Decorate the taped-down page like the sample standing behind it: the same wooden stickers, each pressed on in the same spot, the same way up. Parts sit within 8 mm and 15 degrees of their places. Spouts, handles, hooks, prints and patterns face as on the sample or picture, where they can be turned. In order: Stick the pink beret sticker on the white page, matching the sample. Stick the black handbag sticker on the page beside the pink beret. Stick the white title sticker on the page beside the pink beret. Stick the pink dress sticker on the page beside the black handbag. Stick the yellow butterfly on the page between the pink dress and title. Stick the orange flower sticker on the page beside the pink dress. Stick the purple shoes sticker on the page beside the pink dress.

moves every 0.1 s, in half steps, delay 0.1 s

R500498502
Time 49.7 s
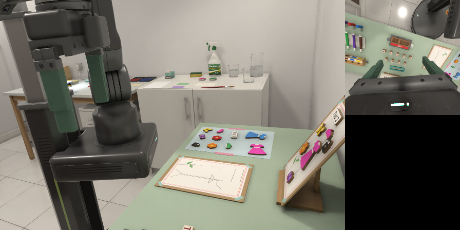C520 R466528334500600500508500600110e456434419

B495500500
B481500500
B465500500
R492498503 B455500500
B455500500
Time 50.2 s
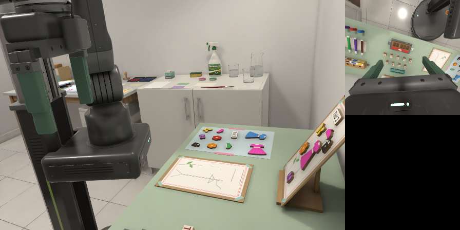C520 R457527335500600500508500600110e448434420

B464500500
B480500500
hold
hold
hold
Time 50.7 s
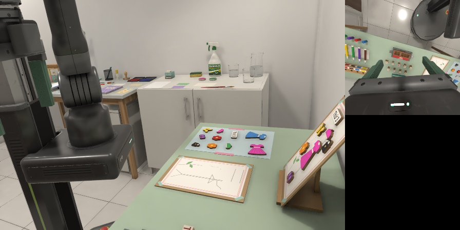C520 R444527336500600500508500600110e433434421

hold
hold
hold
hold
R510498519500504502500
R523498539499510506500
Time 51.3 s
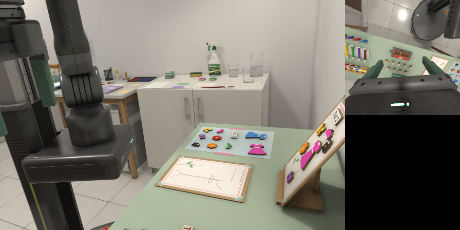C520 R444527336500600500508500600110e433434421

R539498561499516508500
R549498581499520510500
R561496598495522511500
R567494607490524513500
R571496611489520511500
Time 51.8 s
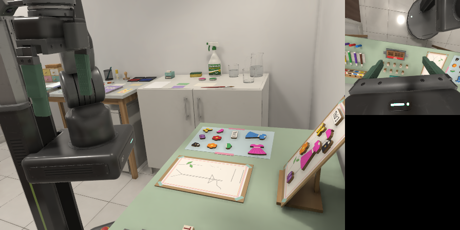C520 R455527353492600499523503597110e432432434

R573496612485516508500
R573496612481512504500
R575496610482510500500
R577496610480508496500
R577496608479506493500
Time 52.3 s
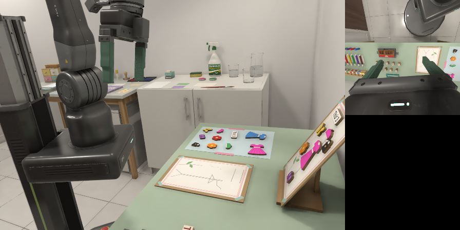C520 R474526383484598485536520591110e422431448

R577496610479504489500
R579496610482504486500
R581496609482506480500
R581498609485510478500
R583496611487512474500
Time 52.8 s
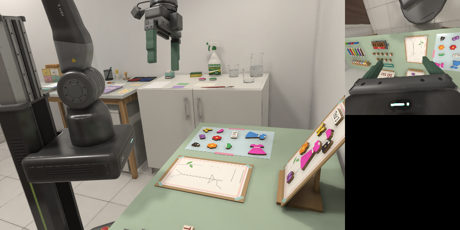C520 R495525412493594466543534583110e417431446

R583496613487516472500
R583496613490520469500
R583496613494524467500
R583496613496526463500
R583496611499528462500
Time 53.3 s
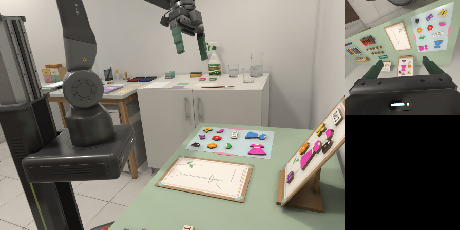C520 R516524442510588454565529570110e431431449

R576496602503528462500
R566496587506526466500
R548496566505520472500
R535498545504514480500
R517500522
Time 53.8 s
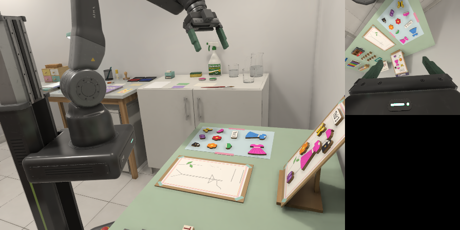C520 R534523467525583451585505552110e445433460

R505500505502502496500
hold
hold
hold
hold
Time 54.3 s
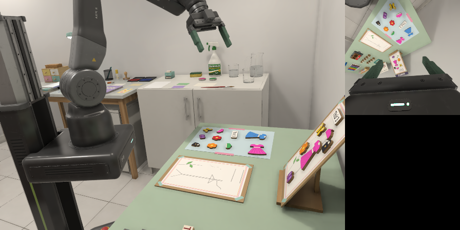C520 R536523470528583452587500550110e446434462

hold
R499498496
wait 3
R500502500
R500510500e502510502
R498520498e500522500
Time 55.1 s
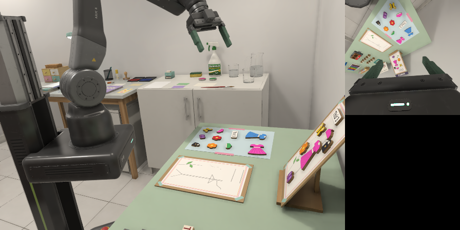C520 R536523470528583452587500550110e446434462

R498530498e498534500
R498540498e500540500
R500550500e504544502
R500552500e506544503
R498546498e502542502
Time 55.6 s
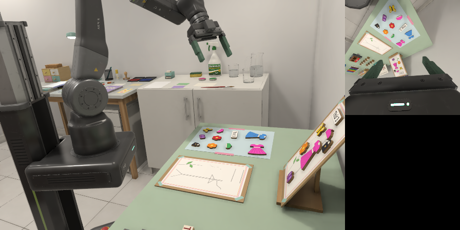C520 R536532470528583452587500550110e447443462

R498540498e500540500
R498536498e498540500
R498538500e500542500
R498540500e500542500
R498538498e500542500
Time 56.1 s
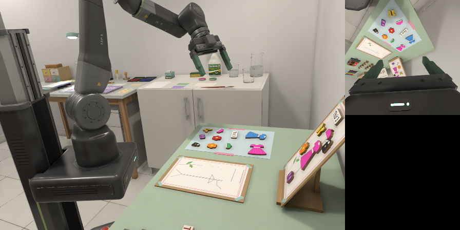C520 R536544470528583452587500550110e447454462

R500540498e500542500
R500540498e500542500
R498542500e500542500
R498540500e500542500
R498540498e500542500
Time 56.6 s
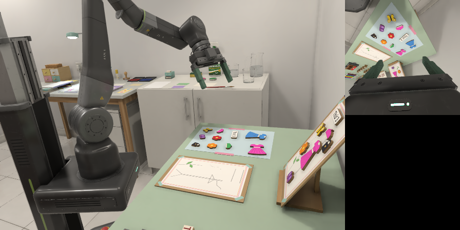C520 R536555470528583452587500550110e447465462

R498538498e500542500
R498540498e500542500
R500540500e502542500
R500538500e500542500
R498532500e498542498
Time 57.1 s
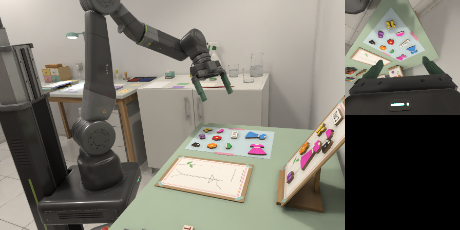C520 R536567470528583452587500550110e447476462

R498522498e496534498
R498510498e498518498
hold
hold
hold
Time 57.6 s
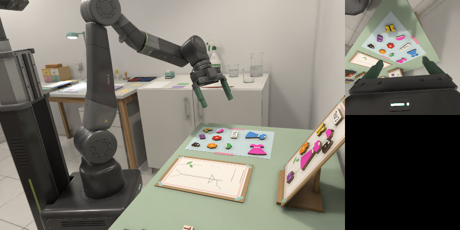C520 R536571470528583452587500550110e446483462

hold
R503540494502484502460
R505578491502468502460
R503590488504464502460
R503580490504466502500
R501550494504480502500
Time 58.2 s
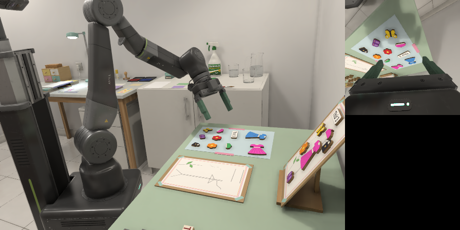C520 R537585468535584458577501564110e448484462

R498518498502492500460
R498500500500498500476
R498498498500500500500
hold
hold
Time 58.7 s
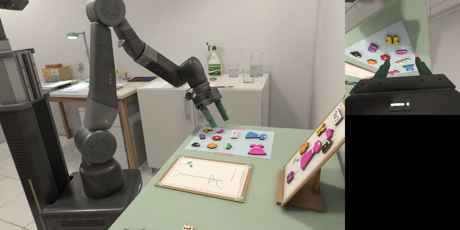C520 R537591468537585463570501571070e450484462

R500498500
hold
hold
hold
R500518496
R501536492
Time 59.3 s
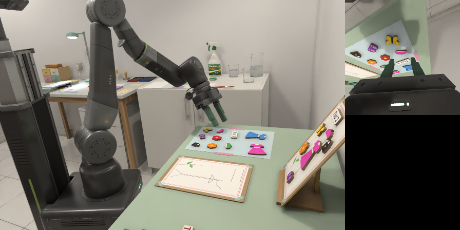C520 R537591468538585463570500571046e450484462

R501538494
R499526496
R498514498
hold
hold
R498504498500500500488
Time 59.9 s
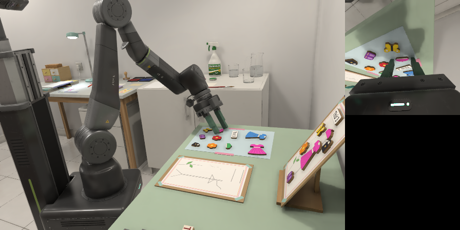C520 R537598467538585462570500571045e454485464

hold
hold
hold
R500504498
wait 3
R500490498
R499478494
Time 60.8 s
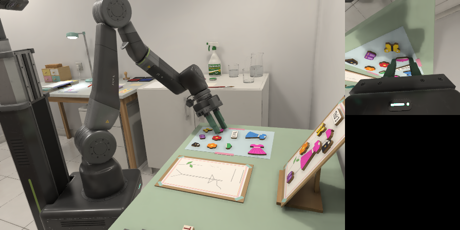C520 R537598467538585462570500571035e454486464

R495472473500498500500
R490474450500494500500
R487478426500492500500
R483482407500490500500
R482486397500488500500
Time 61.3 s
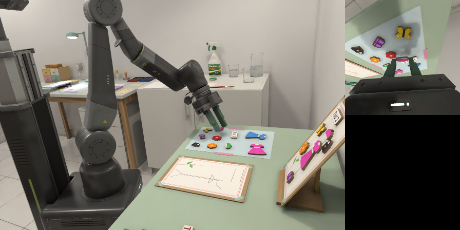C520 R536592457539585464567500574035e447483458

R481488395500488498500
R481492395500488498500
R481494393500488500500
R483498393498488500500
R483500395498488500500
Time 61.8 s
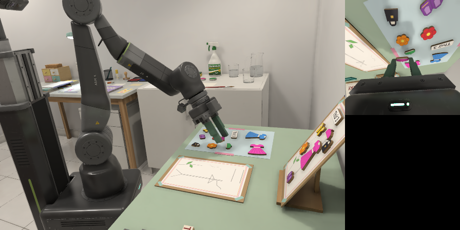C520 R531590429543585470558499581035e437481448

R481502395498488500500
R483504395500490500500
R484506399500490500500
R485508409498490500500
R487510428498492502500
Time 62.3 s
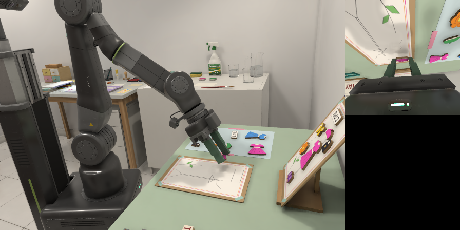C520 R527591401547585475549499587035e436481444

R492510449500494502500
R497506473
R499500492
hold
hold
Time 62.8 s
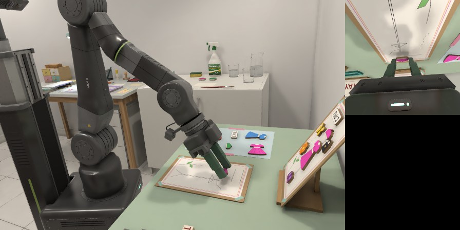C520 R525593389547585477545500589035e440481441

hold
hold
R500500502
R500500504
hold
hold
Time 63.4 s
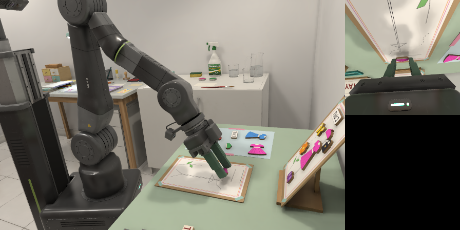C520 R525593389547585476545500589035e440481441

R500500500
hold
R498506498
R497516494
R497522492
R499520496498498500500
R500512500498498500505
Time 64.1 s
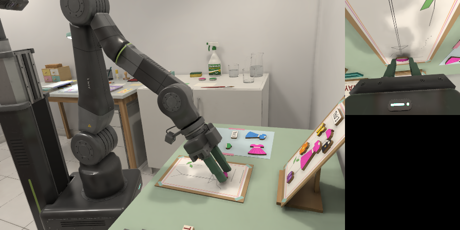C520 R525596388547585476545500589035e442482440

R500504502500500500500
hold
hold
hold
hold
R500494500
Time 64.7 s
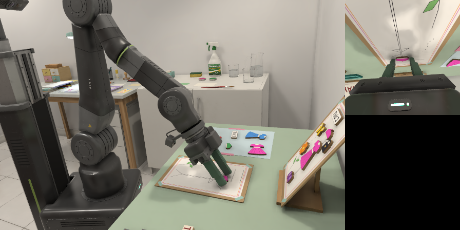C520 R525597388547585476545500590040e444482439

R500488500
R504488499
R506494499
R504498499
hold
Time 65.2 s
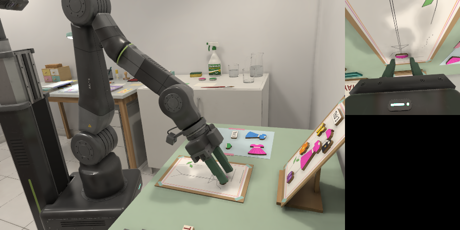C520 R526595388547585476545500590040e443482440

hold
R500500502500500500460
hold
hold
hold
R498498500
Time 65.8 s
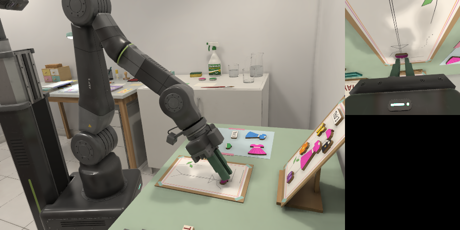C520 R526595388547585476545500590002e443482440

hold
R500500500
R500506500
R500510502
R500512502
